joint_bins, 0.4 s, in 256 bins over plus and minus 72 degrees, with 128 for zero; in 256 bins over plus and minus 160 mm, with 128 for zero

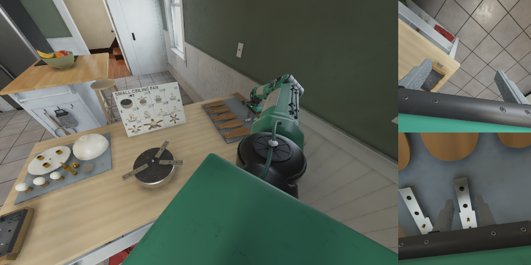R joints 82 87 -139 38 -40 59 -119, 238 -947 37, 0 0 -100, 82 -57 0, 38. L joints -17 115 21 109 113 -84 26, 479 463 367, 0 0 -100, 0 100 0, 110. Torso joints 744. Base. Head -55 45. Camera 100 -68 677, 41 -58 -71, -82 -58 0

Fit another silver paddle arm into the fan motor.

101 124 148 123 137 126 124 88 128 128 128 128 127 129 128 255 131 128 128 128 128 128
